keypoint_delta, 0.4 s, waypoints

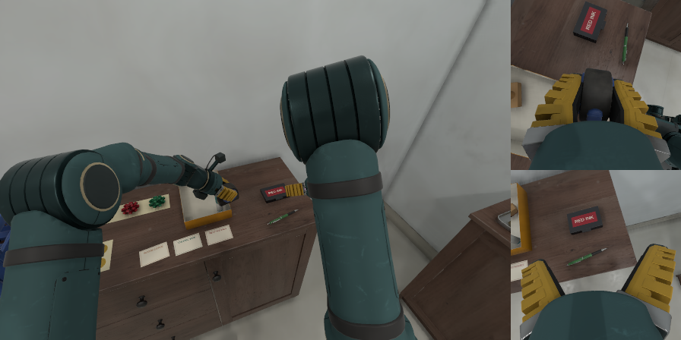R 163 523 529, -17 71 69, 97 0 24, 87. L -91 552 545, 58 74 35, 52 0 -85, 29. Camera 716, 0 65 76, 100 0 0

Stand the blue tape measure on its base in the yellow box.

R500500500 L420497528474500545492500499
